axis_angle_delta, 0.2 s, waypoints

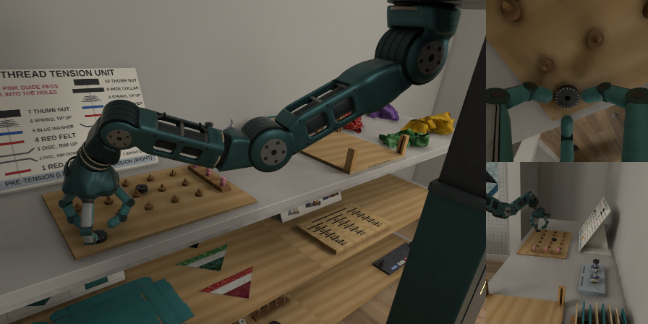R 343 549 22, 0 0 -100, -85 -52 0, 45, tips 0 -31 136, 27 15 136, -27 16 136. Base. Camera -267 725 431, 69 -62 -37, -63 -77 9

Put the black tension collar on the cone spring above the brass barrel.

position: 0.0 -0.1 -1.2; rotation: 0.87 -0.43 -0.23 0.1; thumb: 0.0 0.0 0.0; index: 0.0 0.0 0.0; middle: 0.0 0.0 0.0
base: 0.0 0.0 0.0
